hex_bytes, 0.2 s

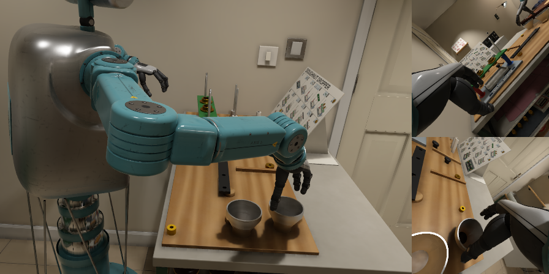R 223 429 644, 0 100 0, 70 0 71, 96, tips 16 -11 124, 21 104 125, 4 104 125. L -182 390 1315, 41 90 -11, -88 43 22, 54, tips 15 -12 125, 21 -81 126, 4 -82 125. Base. Camera 532, 3 41 91, 100 -7 0

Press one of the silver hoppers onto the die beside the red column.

8068008108008008000008008008008008008008008008008008008008008008006EE800800800800800800800800800800800800
